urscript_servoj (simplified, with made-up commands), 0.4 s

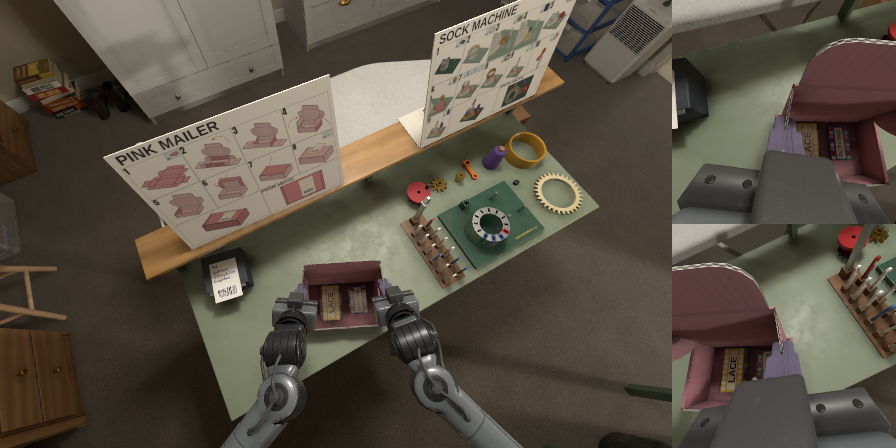R joints -19 26 -41 116 27 -46 11, 364 -121 158, 66 13 -74, 20 -98 0, 2. L joints -26 7 -38 113 40 -41 -10, 351 86 157, 66 -5 -75, -9 -100 -1, 2. Torso joints 716. Base. Head 0 68. Camera 217 0 943, 37 0 -93, 0 -100 0
right: servoj([-0.3357, 0.4457, -0.7134, 2.0225, 0.4761, -0.8051, 0.1837])
right: rq_move(249)
left: servoj([-0.4488, 0.1258, -0.6568, 1.9728, 0.6924, -0.7126, -0.1827])
left: rq_move(249)
set_torso([0.716])
set_base([0.000, 0.000, 0.0000])
set_head([0.0004, 1.1871])

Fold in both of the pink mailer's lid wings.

right: servoj([-0.3356, 0.2723, -0.8233, 1.9413, 0.8932, -0.7065, 0.0069])
right: rq_move(255)
left: servoj([-0.4496, -0.0377, -0.7201, 1.8629, 0.9615, -0.5292, -0.2159])
left: rq_move(255)
set_base([0.000, 0.000, -0.0001])
set_head([0.0015, 1.1873])
